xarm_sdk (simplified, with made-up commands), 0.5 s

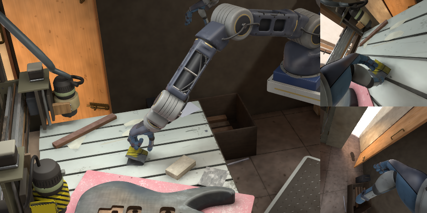R 648 127 998, 0 0 -100, 100 0 0, 81, tips 13 -10 103, 18 89 104, 3 90 105, -11 90 102. L 492 722 854, -1 0 -100, -98 -20 1, 28, tips 13 -19 104, 20 -60 105, 5 -60 105, -8 -34 55. Camera -395 1760 1914, 51 -66 -55, -82 -57 -7
right.set_servo_cartesian([648.3, 126.9, 998.3, -179.9, 0.1, 90.0])
right.set_gripper_position(850)
right.move_thumb(12.5, -10.3, 103.3)
right.move_index(17.8, 89.0, 104.3)
right.move_middle(3.3, 89.6, 105.3)
right.move_ring(-10.6, 89.9, 102.2)
left.set_servo_cartesian([492.2, 721.7, 854.1, 179.4, 0.0, -78.6])
left.set_gripper_position(299)
left.move_thumb(12.6, -19.0, 104.1)
left.move_index(19.6, -59.9, 105.2)
left.move_middle(5.2, -60.1, 104.7)
left.move_ring(-8.3, -33.5, 55.4)

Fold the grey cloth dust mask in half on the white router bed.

right.set_servo_cartesian([648.3, 126.8, 998.3, -180.0, 0.0, 90.0])
left.set_servo_cartesian([477.3, 703.0, 816.4, 177.0, 0.2, -67.7])
left.set_gripper_position(301)
left.move_thumb(12.6, -19.1, 104.1)
left.move_index(19.9, -60.3, 104.6)
left.move_middle(5.2, -60.0, 104.7)
left.move_ring(-8.4, -34.1, 55.0)
